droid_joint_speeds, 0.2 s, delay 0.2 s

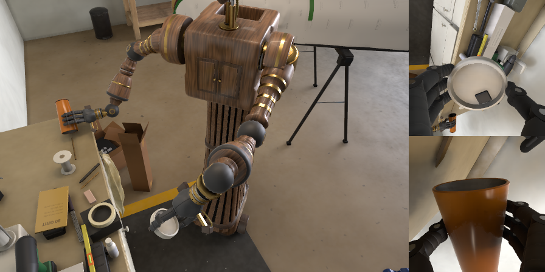R joints -43 53 80 107 55 -67, 280 -769 85, 67 -74 -3, 47 39 79, 69, tips 0 -46 144, 23 42 146, 0 41 146, -23 39 147. L joints 66 -4 50 -150 95 -20, 759 72 376, 29 -54 -79, 76 -38 54, 78, tips 0 49 145, 23 -40 146, 0 -47 146, -23 -42 147. Torso joints 921. Camera 1135 326 1165, -66 -25 -70, -36 93 1

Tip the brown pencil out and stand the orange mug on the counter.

[-0.01, -0.03, -0.29, -0.33, 0.04, 0.41, 0.57, 0.000, 0.000, 0.000, 0.000, 0.000, 0.000, 0.000, 0.000, 0.000, 0.000, 0.000, 0.000, 0.00, 0.00, 0.00, 0.00, 0.00, 0.00, 0.50, 0.000, 0.000, 0.000, 0.000, 0.000, 0.000, 0.000, 0.000, 0.000, 0.000, 0.000, 0.000, 0.000]
